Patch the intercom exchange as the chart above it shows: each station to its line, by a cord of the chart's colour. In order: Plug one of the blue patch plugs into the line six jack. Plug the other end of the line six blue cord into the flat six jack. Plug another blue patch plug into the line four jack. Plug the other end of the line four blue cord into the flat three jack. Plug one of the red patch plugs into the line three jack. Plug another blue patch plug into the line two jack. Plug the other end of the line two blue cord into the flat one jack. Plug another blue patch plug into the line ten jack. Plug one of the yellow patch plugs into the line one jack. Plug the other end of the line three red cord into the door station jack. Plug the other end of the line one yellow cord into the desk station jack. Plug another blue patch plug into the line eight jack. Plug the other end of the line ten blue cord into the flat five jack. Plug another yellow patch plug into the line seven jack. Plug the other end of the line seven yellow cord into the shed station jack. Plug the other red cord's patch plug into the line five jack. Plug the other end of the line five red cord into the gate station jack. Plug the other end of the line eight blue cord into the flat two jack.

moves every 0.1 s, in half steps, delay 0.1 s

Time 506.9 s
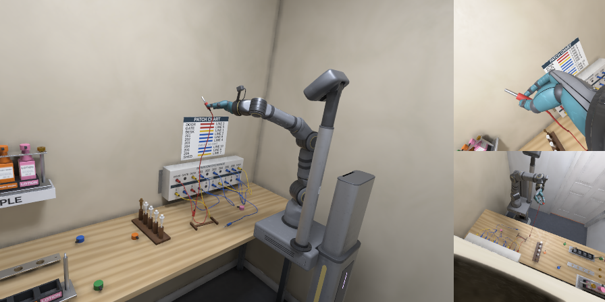C515 R486532524402518492493507600002t513530604i513551605m506538553e600554532

R544642578502522463500i503484494
R548636585501524465500
R550632592499526466500
R546630597497528466500
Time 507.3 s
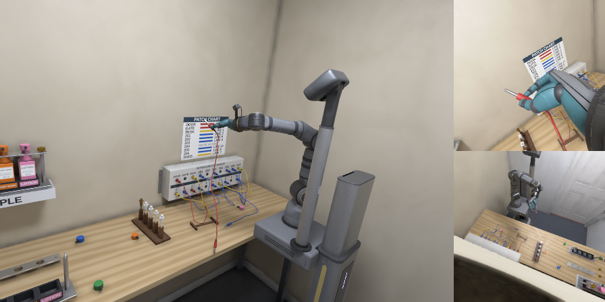C515 R492555535407538502505505600002t513530604i514551605m506538552e608554533

R538630598495530468500
R531632600495532468500
R523632600494530469500
R516632604492530470500
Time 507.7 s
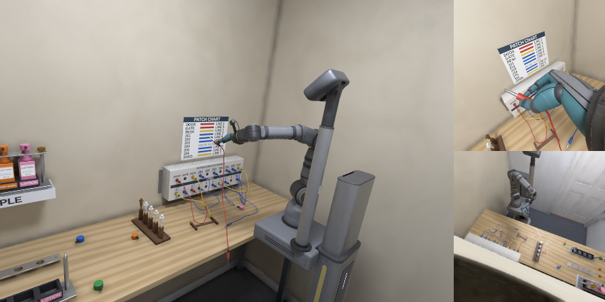C515 R499576550417553515521505598002t513530604i514551605m506538552e610554534

R510632604490530473500
R506632606488528475500
R505634605485528478500t502514495i502487495
R503634606484526479500t502516494i502485494
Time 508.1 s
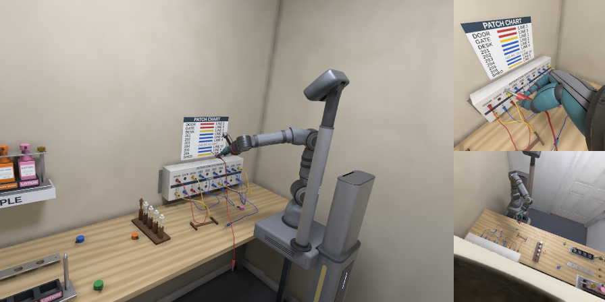C515 R501597566429566525537505593002t513530604i514551605m506538552e604554534

R503634606481526482500i502484494
R503634606481524485500
R505636605479524488500
R505638602479524490500
